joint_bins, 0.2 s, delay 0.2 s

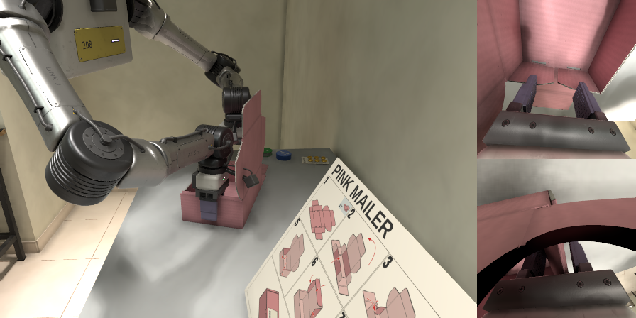R joints 47 30 -86 104 48 -89 78, 392 -110 36, -1 -12 -99, -3 -99 12, 41. L joints 47 35 -79 111 52 -88 -19, 400 117 84, 0 -1 -100, -100 4 0, 63. Torso joints 424. Base. Camera 615 -825 483, -20 90 -38, 98 21 0

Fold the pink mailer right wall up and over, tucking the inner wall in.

128 128 126 128 127 126 129 49 128 128 128 128 128 128 128 171 128 128 128 128
